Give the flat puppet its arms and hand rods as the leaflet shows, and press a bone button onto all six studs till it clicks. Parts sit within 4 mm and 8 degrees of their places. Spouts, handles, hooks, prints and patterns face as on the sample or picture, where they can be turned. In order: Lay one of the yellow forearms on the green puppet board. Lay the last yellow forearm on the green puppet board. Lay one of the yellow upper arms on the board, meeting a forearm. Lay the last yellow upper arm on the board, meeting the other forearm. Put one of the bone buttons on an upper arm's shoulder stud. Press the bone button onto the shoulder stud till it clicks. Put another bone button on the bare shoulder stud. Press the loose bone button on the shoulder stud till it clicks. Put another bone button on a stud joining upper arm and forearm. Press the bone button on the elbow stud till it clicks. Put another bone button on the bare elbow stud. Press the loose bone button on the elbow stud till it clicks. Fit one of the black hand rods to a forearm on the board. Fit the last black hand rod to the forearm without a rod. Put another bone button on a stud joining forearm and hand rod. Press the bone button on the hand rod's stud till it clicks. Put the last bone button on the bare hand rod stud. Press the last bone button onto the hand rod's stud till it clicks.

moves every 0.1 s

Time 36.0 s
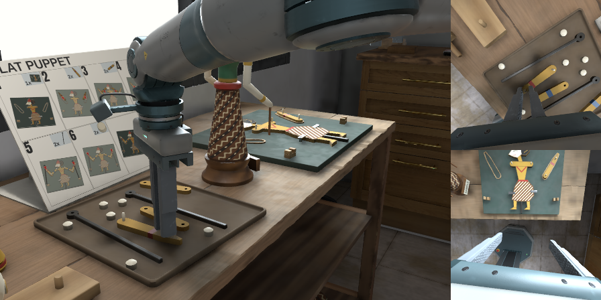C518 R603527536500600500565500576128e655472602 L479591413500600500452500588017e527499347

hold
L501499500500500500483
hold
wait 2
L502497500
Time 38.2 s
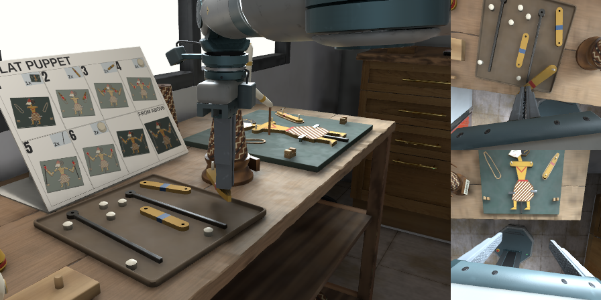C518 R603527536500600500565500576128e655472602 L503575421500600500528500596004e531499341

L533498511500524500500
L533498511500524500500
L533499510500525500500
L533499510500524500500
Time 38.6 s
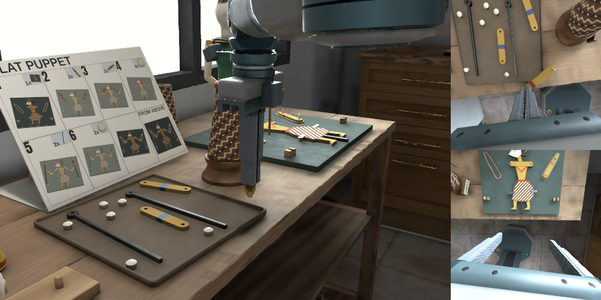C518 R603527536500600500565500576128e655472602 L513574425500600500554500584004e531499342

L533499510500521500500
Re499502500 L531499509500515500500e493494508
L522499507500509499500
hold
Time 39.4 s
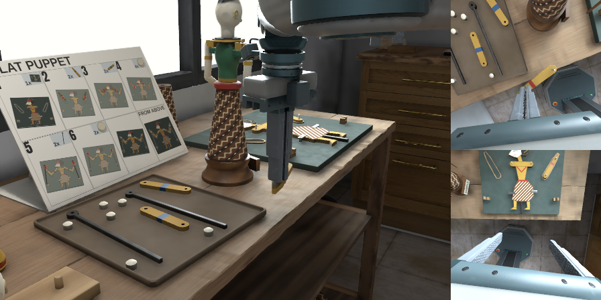C518 R603527536500600500565500576128e655472602 L525574428500600500573500568004e529497344

B500497500
B500491500
B501481500
B501471500
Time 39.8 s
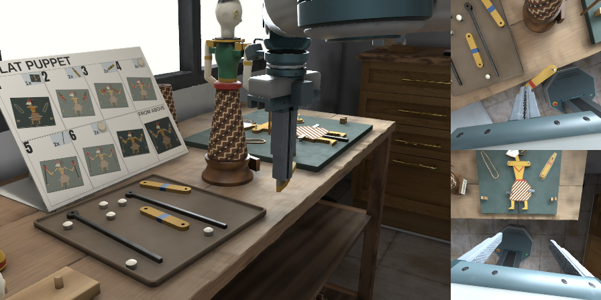C518 R606527540501600500565499576128e657472605 L528575432501600500573499568004e531497348

B501462500
B502454499
B502447499
B502442500
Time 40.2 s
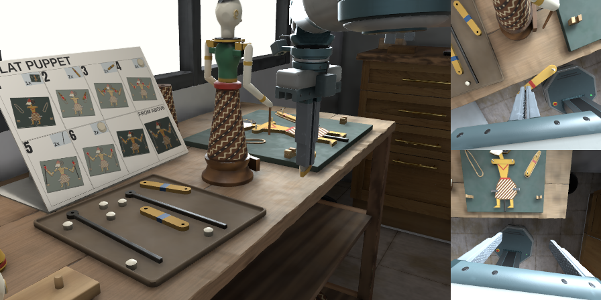C518 R620527557500600500565500576128e670472620 L542574450500600500573500568004e543497363

B502438500
B503434499
B503433499
B502433500
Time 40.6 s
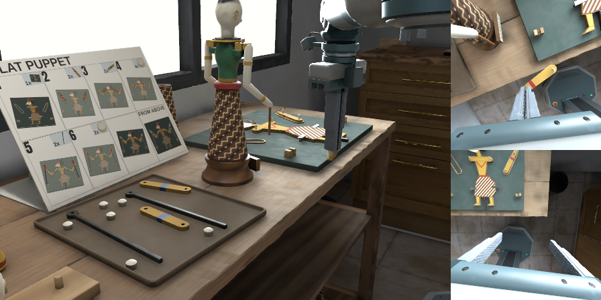C518 R636527577500600500565500576128e688472643 L557574470500600500573500568004e561497386

B502434500
B502436499
B502441499
B502447500
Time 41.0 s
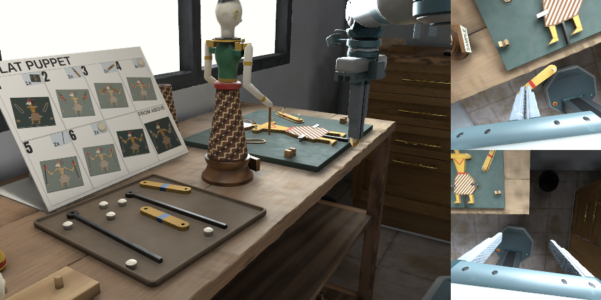C518 R655527602500600500565500576128e705472664 L577574494500600499574500568004e578497408

B502454500
B502461499
B501470499
B500480500
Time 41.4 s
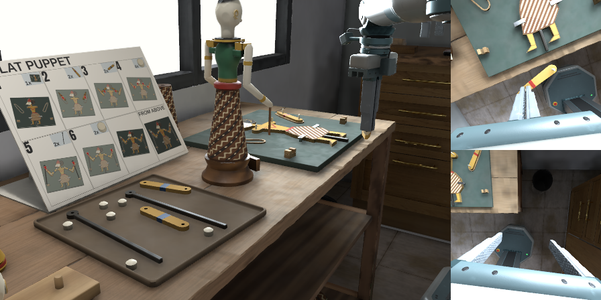C518 R665527613500600500565500576128e717472678 L586574506500600499574500568004e589497422

B500489500
hold
hold
hold
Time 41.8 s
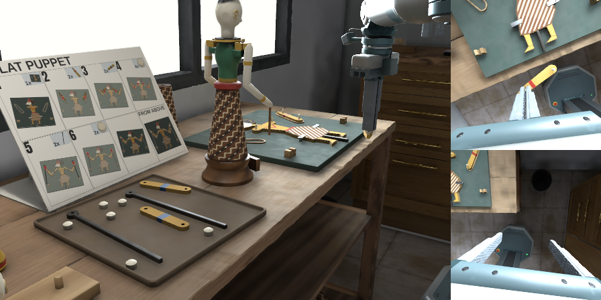C518 R666527615500600500565500576128e719472680 L588575508500600500574500568004e591497424

hold
hold
L490498505500505500500
L476499510500510500500
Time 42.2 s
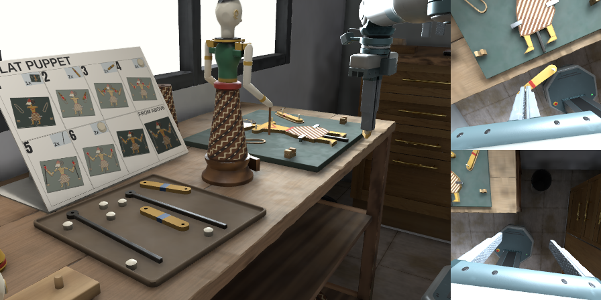C518 R666527615500600500565500576128e719472680 L586574509501600500576500565004e591497424

L462499516500517500500
L453499520500521501500
L448499522500523501500
L446499523500524501500e480487532
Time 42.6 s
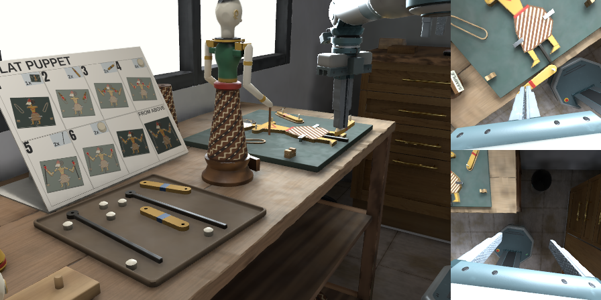C518 R666527615500600500565500576128e718472680 L570575515501600499589499546004e585494431

L445499522500525501500
L445499522501525501500
L445499522501525501500
L445500523501525502500
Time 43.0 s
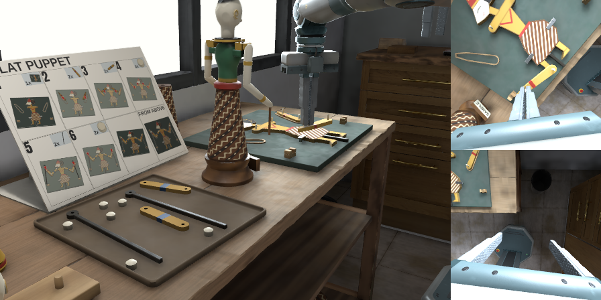C518 R666527615500600500565500576128e719472680 L553575521502600500598499522004e579491442

L446500523500525502500
L446500523500525502500e483496542
L446501522500525501500e484496544
L445502522500525501500
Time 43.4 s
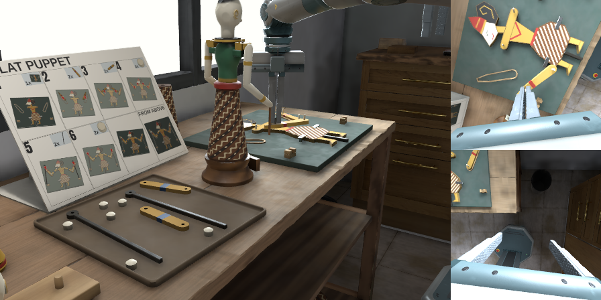C518 R666527615500600500565500576128e719472680 L532576530501600499599499489004e573490456

L445503522500525501500
L446504523500525502500
L447505522500525502500
L450507521501524502500
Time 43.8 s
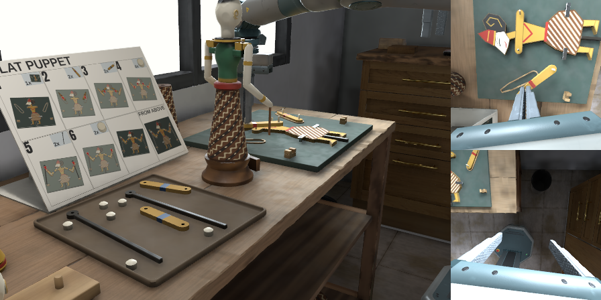C518 R666527615500600500565500576128e718472680 L516577536501600499593499464004e569492472

L459509517501520501500e493513551
L470511513500515501500
L483510507500509502500
L492508503
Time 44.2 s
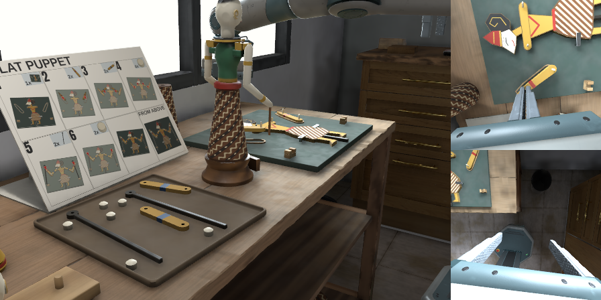C518 R666527615500600500565500576128e719472680 L503581542500600500584500446004e567495486

L498506500500502501500
L501504499
L502502500
L502501500
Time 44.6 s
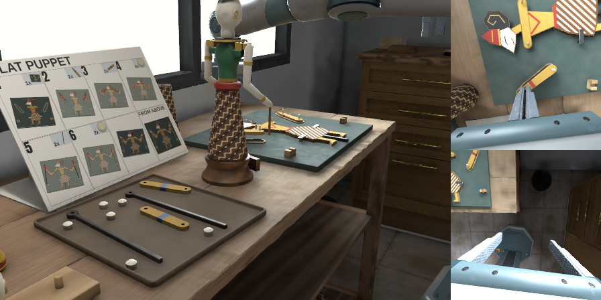C518 R666527615500600500565500576128e719472680 L503583541500600500584500445004e567497487

hold
hold
L501499500
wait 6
L502498499
hold
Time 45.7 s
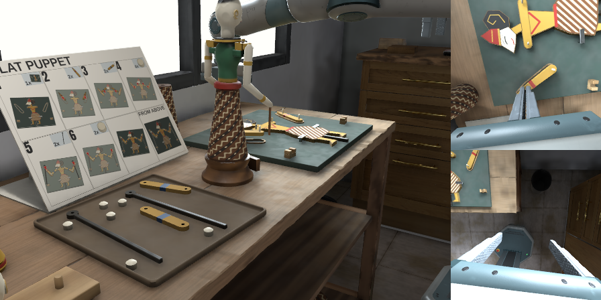C518 R666527615500600500565500576128e719472680 L503584541500600500584500445004e567497487

hold
hold
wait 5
L501503499
L501507499
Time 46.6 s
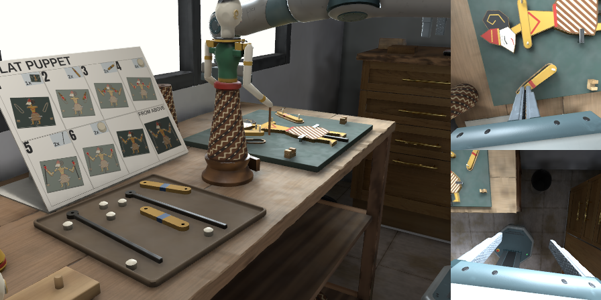C518 R666527615500600500565500576128e719472680 L503584541500600500584500445004e567497487

L501510499
L502509500
L502507500
L502505500
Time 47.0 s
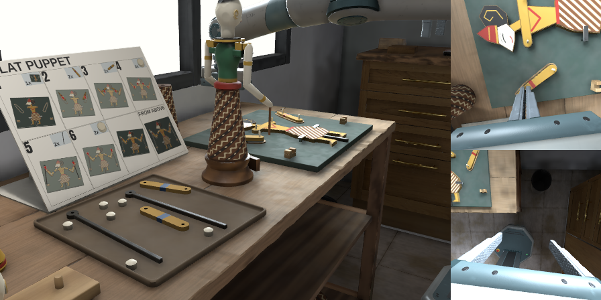C518 R666527615500600500565500576128e719472680 L503587541500600500584500445004e567499487

L502503500
L501502500
hold
hold
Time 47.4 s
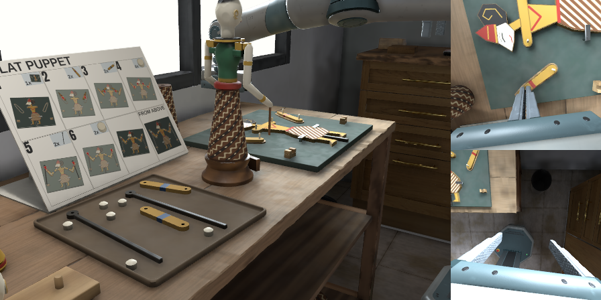C518 R666527615500600500565500576128e719472680 L503589541500600500584500445004e567500488

hold
hold
L502500500500500500529
hold
